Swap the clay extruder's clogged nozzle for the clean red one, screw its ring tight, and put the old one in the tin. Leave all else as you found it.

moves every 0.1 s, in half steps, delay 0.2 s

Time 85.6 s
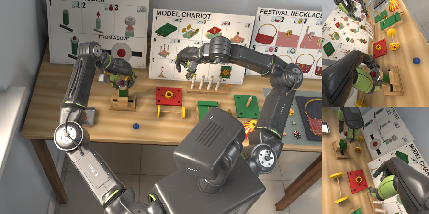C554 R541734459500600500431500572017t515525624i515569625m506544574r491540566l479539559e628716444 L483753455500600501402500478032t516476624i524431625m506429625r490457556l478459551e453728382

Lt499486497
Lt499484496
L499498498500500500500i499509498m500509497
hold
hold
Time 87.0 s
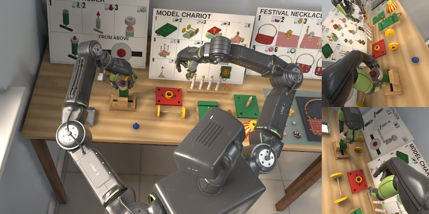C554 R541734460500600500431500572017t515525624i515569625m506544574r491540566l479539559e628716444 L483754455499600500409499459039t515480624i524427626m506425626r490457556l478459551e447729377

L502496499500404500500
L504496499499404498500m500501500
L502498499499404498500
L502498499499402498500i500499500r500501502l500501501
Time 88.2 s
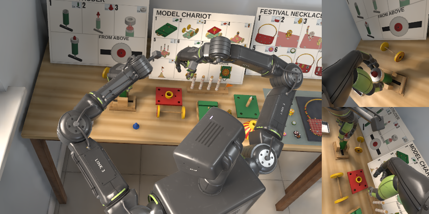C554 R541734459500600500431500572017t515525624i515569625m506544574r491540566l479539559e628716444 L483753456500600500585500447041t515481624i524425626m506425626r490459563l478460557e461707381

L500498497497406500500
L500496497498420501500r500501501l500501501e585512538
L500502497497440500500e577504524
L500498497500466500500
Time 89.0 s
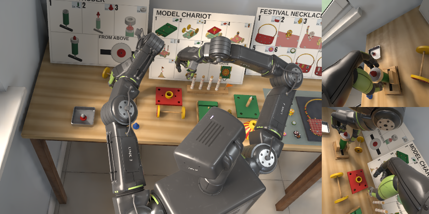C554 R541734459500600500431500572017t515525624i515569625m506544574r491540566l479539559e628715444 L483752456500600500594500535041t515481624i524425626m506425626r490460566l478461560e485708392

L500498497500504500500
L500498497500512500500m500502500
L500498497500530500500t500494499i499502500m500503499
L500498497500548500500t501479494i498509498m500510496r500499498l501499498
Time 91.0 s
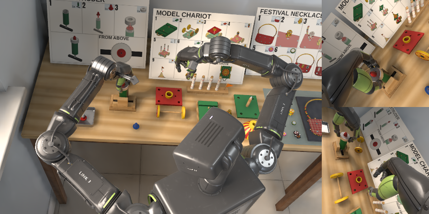C554 R541734459500600500431500572017t515525624i515569625m506544574r491540566l479539559e628716444 L484753455500600500446500416032t515476624i524430625m506428625r490458556l478458551e441725369

L498502497500588500500
L498502497500576500500
L500502497501556502500t501481495
L500502497501528502500
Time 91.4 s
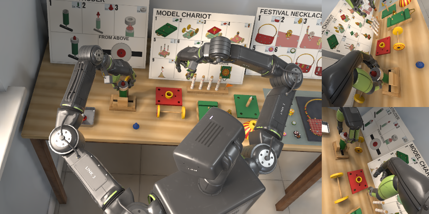C554 R541734459500600500431500572017t515525624i515569625m506544574r491540566l479539559e628716444 L483753455500600500406500467032t516476624i524430625m507428625r490457556l478458551e452728381

Lt501482495
L499502496498502501500
hold
hold
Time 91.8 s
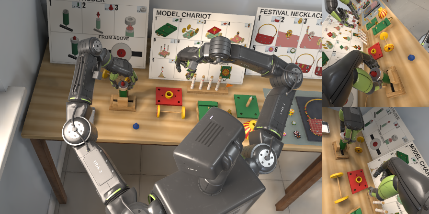C554 R541734459500600500431500572017t515525624i515569625m506544574r491540566l479539559e628716444 L483753455500600500401501486032t515476624i524431625m507429625r490457556l478458551e456727384

L500498497500500500500
hold
hold
hold
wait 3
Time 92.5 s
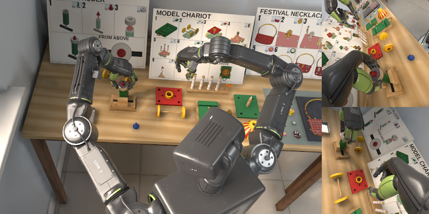C554 R541734459500600500431500572017t515525624i515569625m506544574r491540566l479539559e628716444 L484753455500600500401500486032t516476624i524431625m507429625r490457556l478458551e456727384

hold
L499500496500496500500t501484496i499507498m499509497
L499502496500488500500t500493499i499503500m500504499
L498500497500470500500t500501500i500499500m500499500
L498500497500450500500t501503500i500497500m500497500
L498500497498428501500t501503500i500496500m500497500
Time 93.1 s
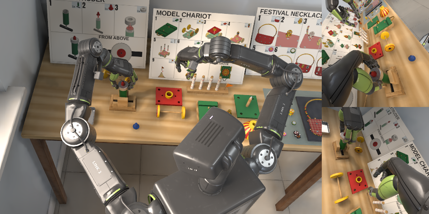C554 R541734459500600500431500572017t515525624i515569625m506544574r491540566l479539559e628716444 L484753455500600500403500475034t515478624i524430625m506428626r490457556l478458551e453728382

L499498498499412498500e445492444
L499494498500406500500t500501500i500499500
L499494498500404500500r500500501
L502494499502402499500l500500501
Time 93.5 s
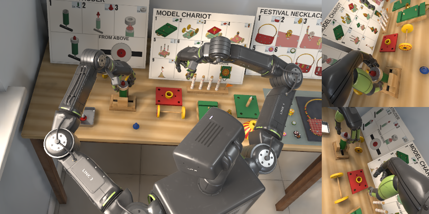C554 R541734459500600500431500572017t515525624i515569625m506544574r491540566l479539559e628716444 L483754455499600499434499425040t515480624i524427625m506425626r490457556l478458551e442727371

L500496500500402497500
L500496500499404498500i500499500r500501502l500501502e518450504
L500498500499402498500l501501502
L502496499500402500500l501501502
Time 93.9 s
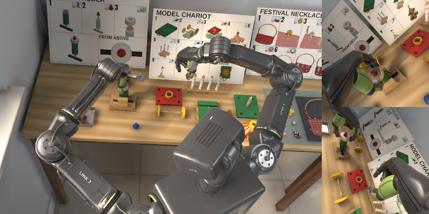C554 R541734459500600500431500572017t515525624i515569625m506544574r491540566l479539559e628716444 L483753455500600499501499400040t515480624i524426625m506425626r490458557l478458552e442718367

L502498499498402501500r500500503l501502503e559458541
L500496500498404501500t500501500r500500503l500501504
L500496500497402500500r500500504l500501504
L500496500497402500500i499500500
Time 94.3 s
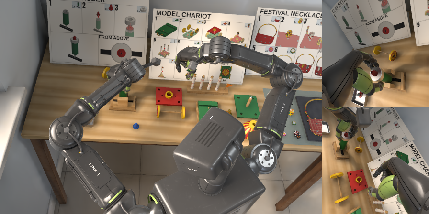C554 R541734459500600500431500572017t515525624i515569625m506544574r491540566l479539559e628716444 L483753456500600500567500426040t515480624i524426625m506425626r490459561l478460556e453709375

L502498499497404500500e586490550
L500498497497404500500r500500502l501500501e594488547
L499496498498406501500
L499498498498420501500e583516540
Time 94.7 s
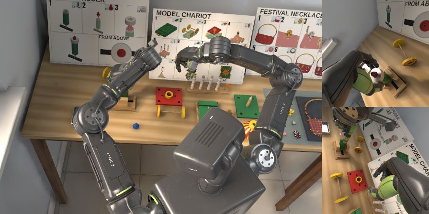C554 R541734459500600500431500572017t515525624i515569625m506544574r491540566l479539559e628716444 L483752456500600500598500480041t515481624i524426625m506425626r490459563l478461558e465707383

L500502497497440500500r500501501e576508527
L500498497500468500500
Lr500501501
hold
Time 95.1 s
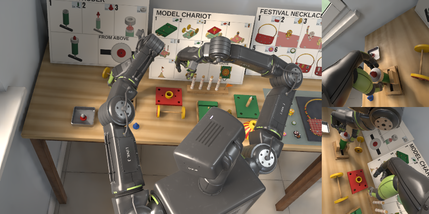C554 R541734459500600500431500572017t515525624i515569625m506544574r491540566l479539559e628716444 L483752456500600500594500534041t515481624i523426625m506425626r490459565l479461559e485708392

L499498498500500500500
hold
hold
Lt500496500i500504500m500506499
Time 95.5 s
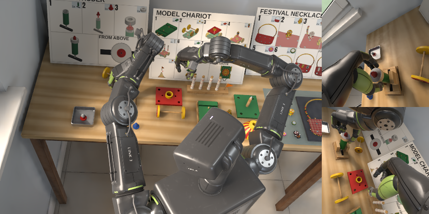C554 R541734459500600500431500572017t515525624i515569625m506544574r491540566l479539559e628716444 L483752456500600500594500535041t515481624i523426625m506425626r490460566l479461559e485709392

L499498496500504500500
L499498496500512500500t500496500i500504500m500505500
L500498497502530499500t499500500i500499500m500501500
L500498497502548499500t500486497i500506499m500507498r500500499l500500499
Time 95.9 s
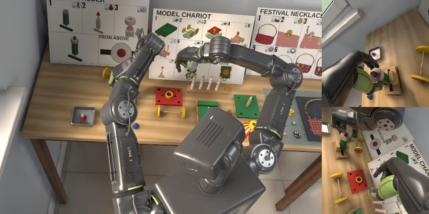C554 R541734459500600500431500572017t515525624i515569625m506544574r491540566l479539559e628716444 L483752456500600500595500531036t516479624i523429625m506428625r490460566l479461559e484708391

L500500497502568499500t502473492i499513497m499513495r500500497l500500497
L502500496502584499500t501477494i499511498m500511496
L501500494502590499500t501477494m500512496r500500497
L501500494502592499500t501476493i498511497r500500497l501499498
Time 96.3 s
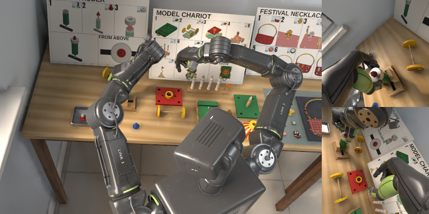C554 R541734459500600500431500572017t515525624i515569625m506544574r491540566l479539559e628716444 L483752456500600500599500484032t516476624i524430625m506429625r491460563l479461557e471703384

L502500496502592499500m499513496l501499498
L500502497502592499500m499512496r500500497l500499498
L502502496502592499500t501479494i499510498m500511496l500500498
L501500494502590499500t501480495i499509498r499500497l500500498
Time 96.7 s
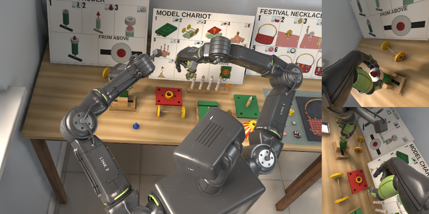C554 R541734459500600500431500572017t515525624i515569625m506544574r491540566l479539559e628716444 L484753456500600500565500424032t516476624i523430625m506429625r491460560l479460554e454705374

L499500496502592499500t501481495r499499498l500499498
L499500496502592499500m500510497
L499502496502592499500t500482495i499508498r500499499l500499499
L499502496503592500500r500499499l500499499
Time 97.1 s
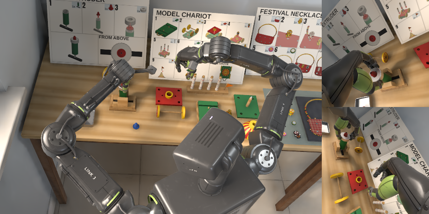C554 R541734459500600500431500572017t515525624i515569625m506544574r491540566l479539559e628716444 L484753455500600499502499400032t516476624i523430625m506429625r490459557l478459552e443714367

L498500497501592502500
L498500497500590500500
L499502498502590499500t501481495i499509498r500498499
L498502497502592499500
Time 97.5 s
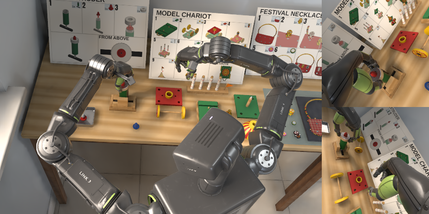C554 R541734459500600500431500572017t515525624i515569625m506544574r491540566l479539559e628716444 L484753455500600499438499421032t515476624i523430625m506429625r490458557l478458551e442725370

L499502496500590500500
L500502497501576502500
L500502497501556502500
L500502497500530500500
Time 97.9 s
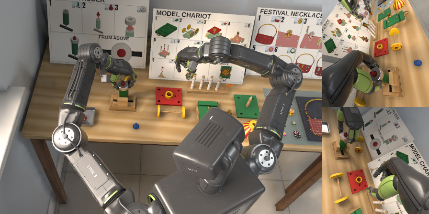C554 R541734459500600500431500572017t515525624i515569625m506544574r491540566l479539559e628716444 L484753455500600500404500473032t516476624i523430625m506429625r490457556l478458551e452728381

hold
hold
L499498498500500500500
hold
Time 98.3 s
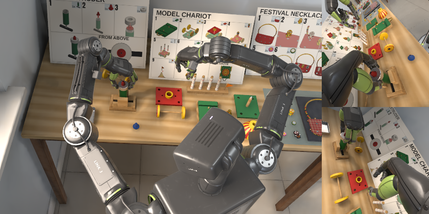C554 R541734459500600500430500572017t515525624i515569625m506544574r491540566l479539559e628716444 L484753455501600500401501486032t516476624i523430625m506429625r490457556l478458551e456727384

hold
hold
hold
L501500494500496500500t500490498i500505499m500506498
L502502496498488501500t501500500i500501500m500501500
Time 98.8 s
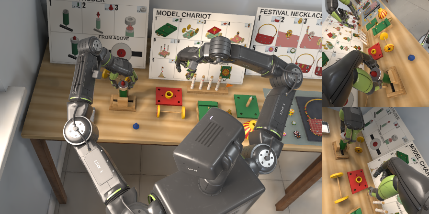C554 R541734459500600500431500572017t515525624i515569625m506544574r491540566l479539559e628716444 L483753455501600500401501486032t516476624i523430625m506429625r490457556l478458551e457727385

L500502497498470501500t500502500i500498500m500498500
L500500497500452500500t501503500i500496500m500496500
L498498497500428500500m500497500
L498496497500412500500e441490439
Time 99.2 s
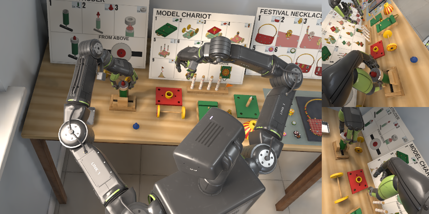C554 R541734459500600500431500572017t515525624i515569625m506544574r491540566l479539559e628716444 L484754455500600500406499465037t515479624i523428625m506426625r490457556l478458551e450729380

L500496497500404500500r500501502l500501501
L500494497499404498500t499501500l500500502
L502496499499404498500l500500502
L500496500499404498500r500500502l500500501
